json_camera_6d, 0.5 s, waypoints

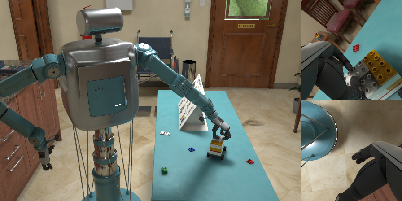R -547 313 1638, 3 17 98, -8 98 -17, 96, tips 15 -12 123, 21 106 124, 4 106 125. L 403 224 1700, 1 92 39, -92 -14 37, 8, tips 18 -30 107, 18 -62 108, 6 -45 63. Base. Camera 1707, 0 -92 -40
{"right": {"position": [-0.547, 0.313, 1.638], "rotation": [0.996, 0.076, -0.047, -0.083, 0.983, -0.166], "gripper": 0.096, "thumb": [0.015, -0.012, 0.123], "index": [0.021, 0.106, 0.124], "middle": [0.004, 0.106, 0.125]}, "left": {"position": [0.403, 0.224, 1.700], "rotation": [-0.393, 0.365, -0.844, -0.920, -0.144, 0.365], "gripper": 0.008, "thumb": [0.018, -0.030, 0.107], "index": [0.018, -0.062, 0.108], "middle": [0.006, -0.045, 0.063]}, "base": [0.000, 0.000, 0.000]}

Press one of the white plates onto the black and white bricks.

{"right": {"position": [-0.547, 0.312, 1.638], "rotation": [0.996, 0.079, -0.047, -0.086, 0.982, -0.166], "gripper": 0.096, "thumb": [0.015, -0.012, 0.123], "index": [0.021, 0.106, 0.124], "middle": [0.004, 0.106, 0.125]}, "left": {"position": [0.403, 0.227, 1.702], "rotation": [-0.392, 0.365, -0.845, -0.920, -0.143, 0.365], "gripper": 0.009, "thumb": [0.018, -0.029, 0.107], "index": [0.018, -0.063, 0.108], "middle": [0.007, -0.045, 0.063]}, "base": [0.000, 0.000, 0.000]}
